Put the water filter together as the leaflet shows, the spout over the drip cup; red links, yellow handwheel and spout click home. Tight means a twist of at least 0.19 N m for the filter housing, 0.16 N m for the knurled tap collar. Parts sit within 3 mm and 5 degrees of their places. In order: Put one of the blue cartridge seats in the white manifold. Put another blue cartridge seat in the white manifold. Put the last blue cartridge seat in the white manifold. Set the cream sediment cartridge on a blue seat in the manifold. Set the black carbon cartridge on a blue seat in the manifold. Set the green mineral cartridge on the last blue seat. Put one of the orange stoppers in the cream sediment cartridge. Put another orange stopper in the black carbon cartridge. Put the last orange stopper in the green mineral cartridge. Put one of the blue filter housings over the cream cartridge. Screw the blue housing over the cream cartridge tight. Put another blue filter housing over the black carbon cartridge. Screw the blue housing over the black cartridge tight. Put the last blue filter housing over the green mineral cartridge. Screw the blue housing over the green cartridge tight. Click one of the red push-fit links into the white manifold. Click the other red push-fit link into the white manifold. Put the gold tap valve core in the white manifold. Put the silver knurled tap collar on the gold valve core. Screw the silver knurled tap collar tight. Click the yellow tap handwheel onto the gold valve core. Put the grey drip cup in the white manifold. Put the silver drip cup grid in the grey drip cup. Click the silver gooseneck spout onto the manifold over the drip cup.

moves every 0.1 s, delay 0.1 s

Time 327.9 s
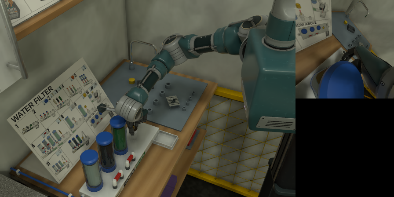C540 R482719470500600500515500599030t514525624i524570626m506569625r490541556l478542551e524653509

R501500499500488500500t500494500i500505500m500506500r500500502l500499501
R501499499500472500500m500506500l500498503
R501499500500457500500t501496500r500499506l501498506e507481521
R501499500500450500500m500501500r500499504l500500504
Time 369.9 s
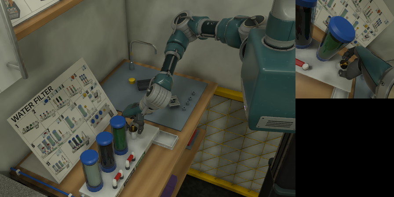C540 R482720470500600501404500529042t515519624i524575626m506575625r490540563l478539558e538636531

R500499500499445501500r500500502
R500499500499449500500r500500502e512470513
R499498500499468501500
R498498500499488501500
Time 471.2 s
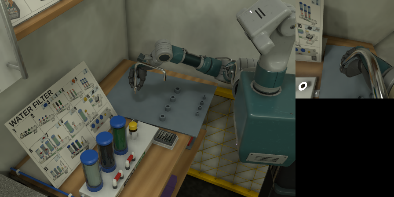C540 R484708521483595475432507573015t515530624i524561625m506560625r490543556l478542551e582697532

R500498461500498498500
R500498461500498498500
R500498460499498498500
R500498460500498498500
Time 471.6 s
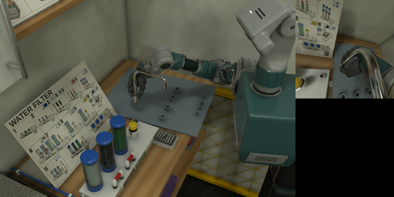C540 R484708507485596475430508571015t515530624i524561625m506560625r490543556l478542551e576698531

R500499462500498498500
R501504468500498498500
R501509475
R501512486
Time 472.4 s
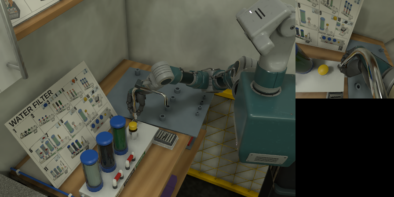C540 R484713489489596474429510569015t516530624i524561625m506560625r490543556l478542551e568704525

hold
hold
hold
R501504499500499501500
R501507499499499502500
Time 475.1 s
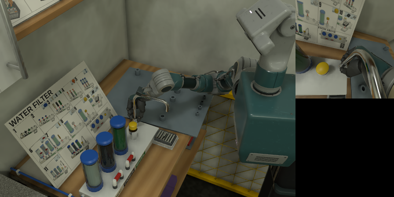C540 R484721488488596473428510568018t514529624i524562625m506561625r490543556l478542551e573706523

Rt501498500i500503500m500503500
Rt501497500i500504500m500504500
Rt501497500
hold
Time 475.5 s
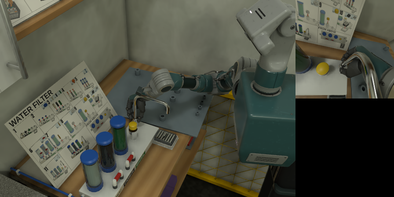C540 R483721488488596473428510568024t515526624i524565625m506565625r490543556l478542551e573706524

hold
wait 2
R501499498500499501500
R502498498500500506500
R503497498500501510500i500501500m500501500r500499501l500500501
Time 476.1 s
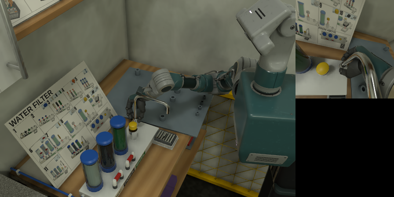C540 R483721488485595473427507568026t515525624i524566625m506566625r490543556l478542551e575706524

R504498498499501510500t500501500r500499502
R503498498499500507500i500501500m500501500r500498506l501498505
R501499499500500504500i500501500m500501500r500498505l500499503
Rr500497504l501498505
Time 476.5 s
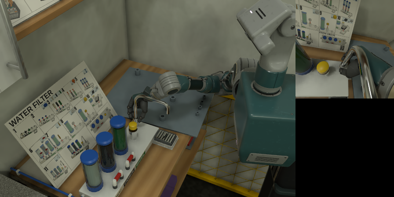C540 R484720488475593472427501569027t515525624i524567625m506567625r490541560l479540554e581707524

Rr500498503l500499504
Rr500499503l501499504
Rt500503500i500497500m500498500r500501504
Rt500505500i500495500m500496500
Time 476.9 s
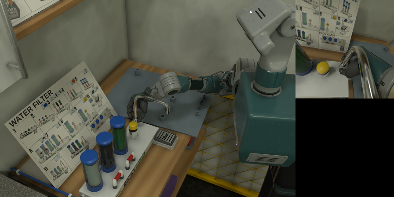C540 R484720488474593473427500569026t515526624i524567625m506567625r490539565l479539559e581707524

R501499498t500505500i500495500
Rt499505500i500494500m500496500
Rt500499500i500495500m500496500
Ri500494500m501500500
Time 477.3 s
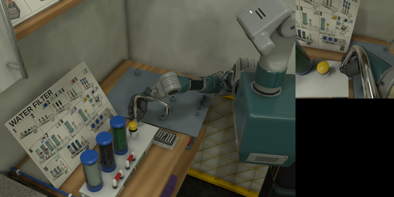C540 R484720488474593473427500569017t515529625i524561626m506563625r490540566l479539559e581707523

Rt500507498i499498499m500499499r500500499
Rt501517496i498495498m500495498r500500497l500501498
Rt502520494i498494497m500493497l500500497
Rt502517495i499492497r500500497
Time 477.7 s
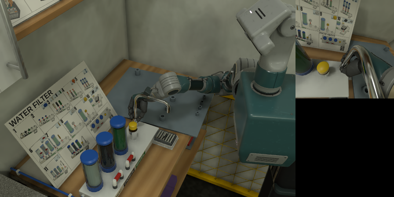C540 R484720488474593473427500569015t515532624i523560626m506563625r491540564l479539557e581707523

Rm500492497r500500497l501500498
Rl501501498
Rr499500497l501501498
hold
Rr500500497l500500498
hold
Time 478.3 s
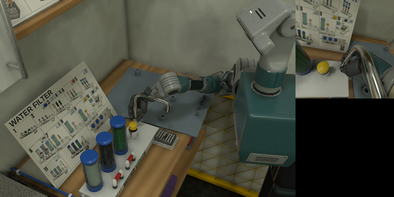C540 R484720488474593473427500569014t515532624i524560625m507563625r490540559l479540553e581707523

Rr500501498l500500498
R501500500
hold
R500500500m499492497r500501499l500501499
hold
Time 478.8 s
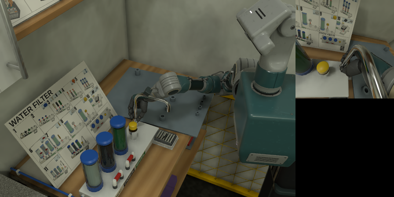C540 R484720488474593473427500569014t515532624i524560625m507563625r490541558l479540552e581707524

Rt502517494i498492497
Rt502520493i498491497m500491496r499501499l500501500
R501500499500502500500t502523491i498489496m500489495
R501500499500506500500t502523492r500501499
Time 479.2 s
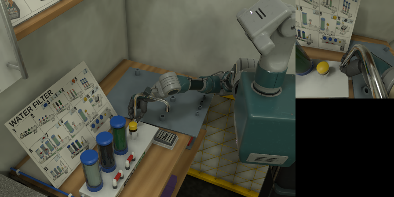C540 R484720488474593473427500569014t516532624i524559625m506562625r490542556l478541551e581707523

R501500499500507500500e496503497
Rt502522492
hold
hold
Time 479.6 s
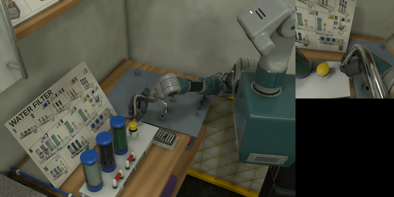C540 R484720488472593474432500574014t516532624i525559625m507562625r490543556l478542551e580708522

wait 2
R500503499
R500507499
R501510499
R501511499
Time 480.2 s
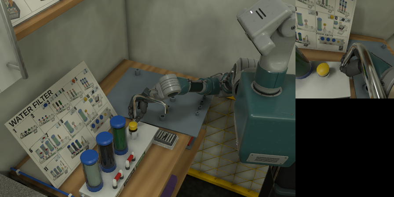C540 R484721488472592475432499574013t516532624i525559625m507562624r490543556l478542551e581708522

R501511499
hold
hold
Rt499522492m499491497
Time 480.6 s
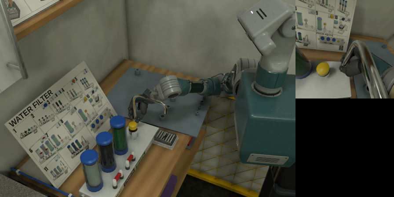C540 R484722488471592474432499573013t518532624i525559625m507561624r490543556l478542551e581708522

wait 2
R501504500
R501500500
R501498500t498522492
R501497500
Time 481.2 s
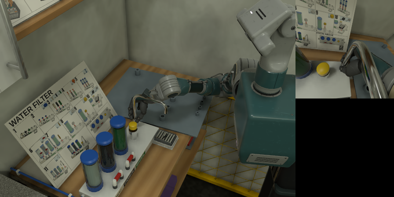C540 R483722488472593474432500573013t517532624i525558625m506562624r490543556l478542551e580708522

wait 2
Rt499512497i499495499m500495499
Rt501500500i500499500m500499500
Rt500499500i500501500m500501500
R502498499t500499499i500502499m500502499
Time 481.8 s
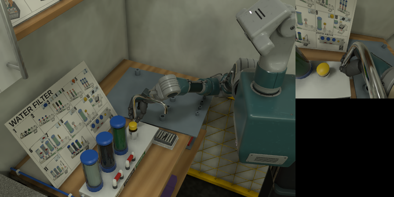C540 R484721488472593474432500574015t517531625i525559625m506562625r490543556l478542551e580708522

Rt499499499i500502499m500503499
Rt499498500i500502500m500503500
Rt499492500i500510500m500509501r500500503l501498502
Rt499488500i499515500m500513501r500499504l501498503
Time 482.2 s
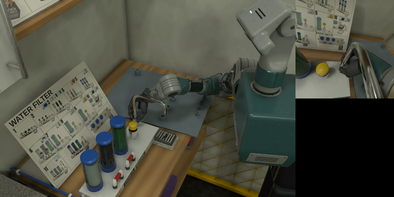C540 R484721488472593474432500574021t517528624i525563625m506566624r490543556l478542551e580708522

Rt499491500i499512500m500509501r500497504l500498506
Rt499495500r500498505
Rr500499505
Rl501500502
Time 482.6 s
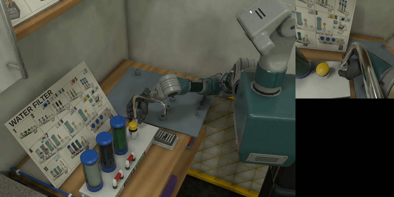C540 R484721488472593474432500574044t516518624i524576625m507576625r490540562l478539557e580708522

hold
Rr500500502l500500502
R501499501501500499500i499500500l500500501
R503498504503500497500
R505494509505500495500
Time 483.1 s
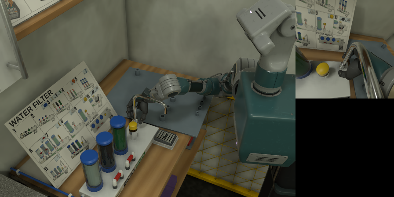C540 R484721489473593475432500574044t515517624i524576625m507576625r490540566l479539559e579708523

R507490513507500493500
R510484517509499491500
R514477521510498489500
R520479523510495490500
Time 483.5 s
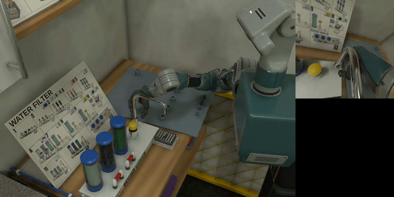C540 R488716496484598485432500573044t515517624i523576625m507576625r490540566l479539559e575701528

R528491522508490494500
R534502520505487496500
R534505518504486498500e558486504
R531506517504486499500e555510484
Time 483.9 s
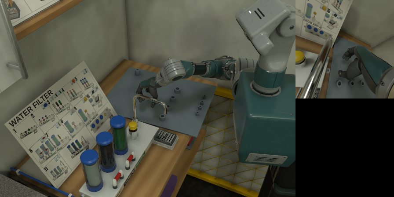C540 R498713505493600493423499564044t515517624i523576625m507576625r490540566l479539559e587692535

R533508518504485499500e558518473
R537510521505484499500e563510469
R534514520505486499500
R525520515504491500500
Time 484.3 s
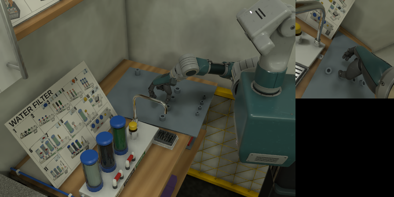C540 R512716513496600498411498545044t515517624i523576625m507576625r490540566l479539559e611696526

R513521508502495500500
R505517502
R500510499
hold
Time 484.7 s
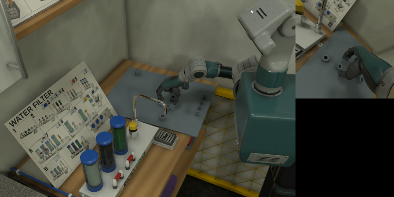C540 R519725518497600501407497537044t515517624i523576625m507576625r490540566l479539559e624697518

hold
hold
hold
R500506501501499500500t500504500i500498500m500497500
R501512503t500505500i500496500m500495500
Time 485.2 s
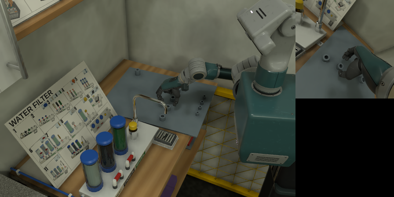C540 R519725518497600501407497537044t515517624i523576625m507576625r490540566l479539559e623697518

R501515503t499505500i500496500m500495500
R500514501t499504500i500496500m500495500
R500512499t500504500i500496500m500495500
R500509499t500504500i500496500m500495500
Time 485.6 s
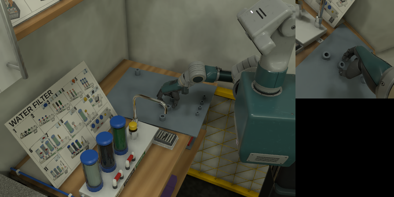C540 R519731519497600501407496536034t515522624i523572625m506570625r490540566l479539559e625698516

R500505499t500504500i500496500m500495500
Rt500504500i500496500m500495500
Rt500505500i500496500m500495500
Rt500505500i500496500m500495500
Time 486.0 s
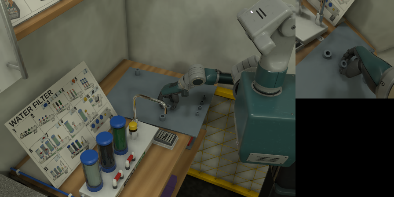C540 R519733519497600501407496536023t515527625i523566625m506564626r490540566l479539559e625699515

Rt500500499i500496501m500500499
Rt500506498i500499499m500496498
Rt502518495i499494498m499491496r500500498l500500498
Rt503528490i498489495m499486494r500500497l501500497
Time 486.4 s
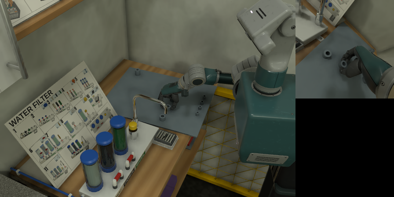C540 R519733519497600501407496536020t515528624i524564625m507563625r490540566l479539559e625699515

Ri498488496
Rt504529489i498487496m499485494r500500497l501501497
Rt505529488i498487495m499485493r500500497
Rr500500497l500500498
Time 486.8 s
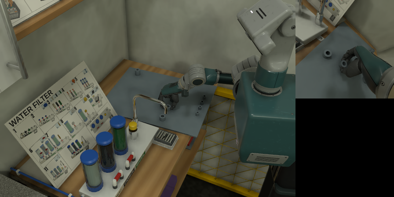C540 R519733519497600501407496536017t514530624i523563625m506562625r491540563l479539556e626699515

R499499499r500500497l500500498
hold
Rt505529488r500501497l500501498
hold
hold
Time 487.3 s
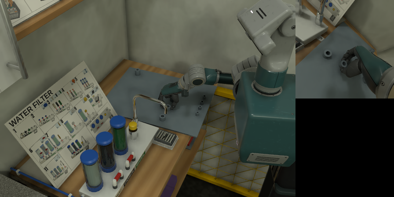C540 R519733519497600501407496536017t514531624i523563625m506562625r491540558l479540553e625699515

R495499502r499501499l500501499
R491499506
R489498508
R490498508r500501499
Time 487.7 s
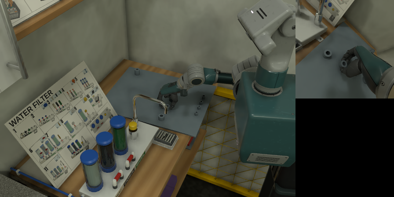C540 R518733520497600501407496536017t514531624i523563625m506561625r490541557l478542552e624699516

R491499508
R491499507
R490498507
R489498508
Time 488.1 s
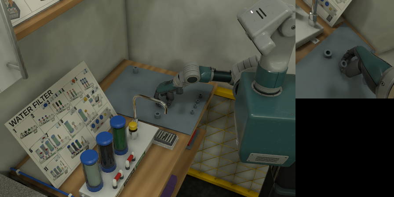C540 R514733523497600501407497536017t515530624i523563624m506561625r490542556l478542551e620699519

R490498509
R490498508
R491498507
R491498507
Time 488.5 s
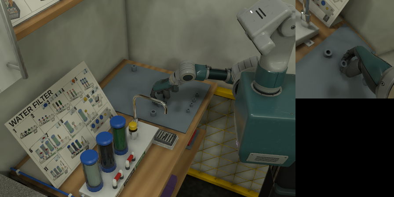C540 R509733527497600501407497536017t515530624i523564625m505561625r490542556l478542551e615698522

R492498506
R493498505e493496506
R496499503e496496505
hold
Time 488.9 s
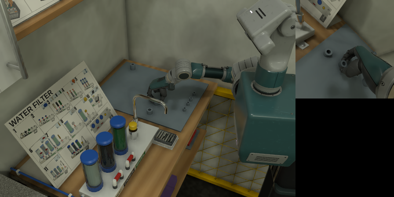C540 R506733530497600501407497536017t515531624i523564625m505561625r490542556l478542551e613697524

R500498499
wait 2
Rt501515495i499493498m500493497
Rt500501500i500499500m500499500
Rt500499500i500501500m500501500
Rt500499500i500502500m500502500
Rt500499500i500502500m500502500
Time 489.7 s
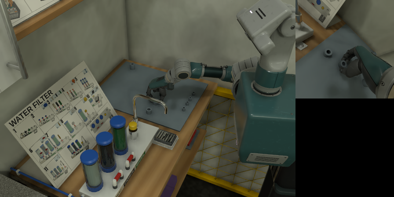C540 R506733530497600501407496536020t515528624i523565625m505562625r490542556l478542551e612697525

Rt500498500i500503500m500503500
Rt500491499i500509500m500510500r500500503l500499501
Rt500487500i500514501m500515500r500499504l501497503
Ri501511500r500497505l500498505
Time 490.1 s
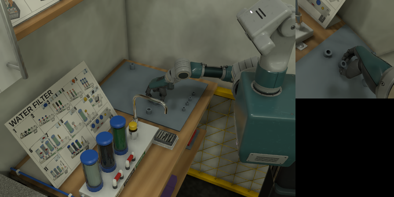C540 R506733530497600501407496536039t515520624i523575625m505572625r490542559l478540553e612697525

Ri501505500m501507500r500499506l500499503
Rl500500502
Rr500501503l501500502
Rr500500502
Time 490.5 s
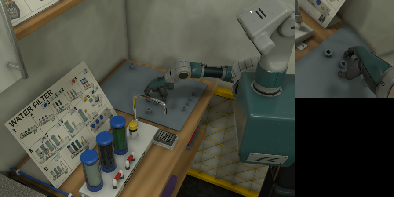C540 R506733530497600501407496536051t515514624i524580625m506579625r490541565l479539557e612697525

Rl500500502
R500493499l500500502
R500482499
R500469498
R500460498500498500500
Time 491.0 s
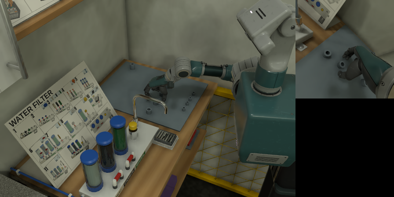C540 R506730530497600501407496536051t515514624i524580625m506579625r490540566l479539559e612696525

R498455498500493499500
R496454498500488499500
R494456497500484499500
R494461496500482499500
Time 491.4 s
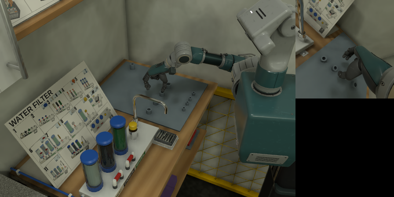C540 R505710530497600501403497525051t515514624i524580625m506579625r490540566l479539559e607687533

R494464496500481499500
R494465497500481499500
R494465497500481499500
R494466496500482499500
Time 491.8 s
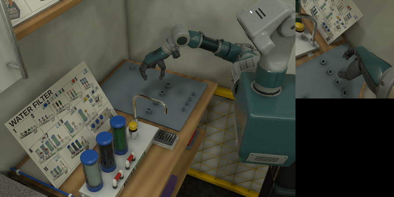C540 R502696528498600501400498501051t515514624i524580625m506579625r490540566l479539559e602680538

R495471496500485499500
R497480497500489499500
R498489498500494499500
R500495499500498500500
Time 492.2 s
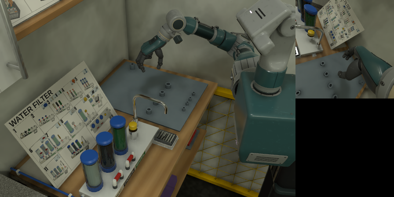C540 R500685527500600500402500478051t515514624i524580625m506579625r490540566l479539559e596671542

hold
hold
R501500499500500500500
hold
hold
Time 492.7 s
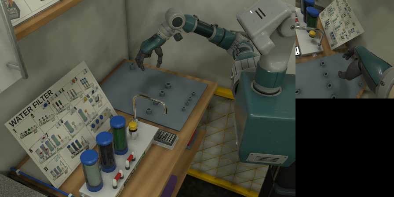C540 R500684528500600500403500476051t515514624i524580625m506579625r490540566l479539559e596670542

R500499498
hold
hold
hold
hold
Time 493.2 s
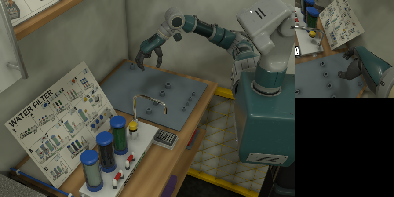C540 R499684527500600500403500476051t515514624i524580625m506579625r490540566l479539559e596670543

hold
hold
hold
hold
